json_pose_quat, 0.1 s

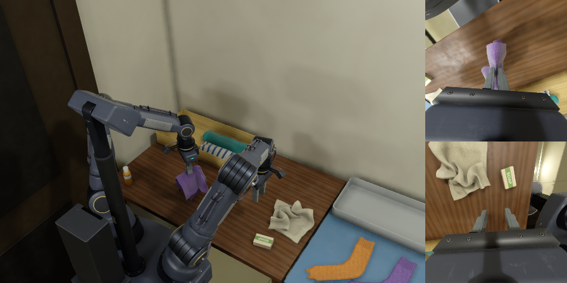R 417 -255 172, -9 0 -100, -100 0 9, 39. L 391 56 170, 0 0 -100, 52 85 0, 7. Base. Camera -607 -828 1376, 62 47 -63, 57 -82 -5
{"right": {"position": [0.417, -0.255, 0.172], "rotation": [0.033, 0.706, -0.707, -0.031], "gripper": 0.039}, "left": {"position": [0.391, 0.056, 0.170], "rotation": [0.000, -0.271, -0.962, -0.001], "gripper": 0.007}, "base": [0.000, 0.000, 0.000]}

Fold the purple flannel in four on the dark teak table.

{"left": {"position": [0.385, 0.057, 0.170], "rotation": [0.001, -0.330, -0.944, -0.001], "gripper": 0.008}}
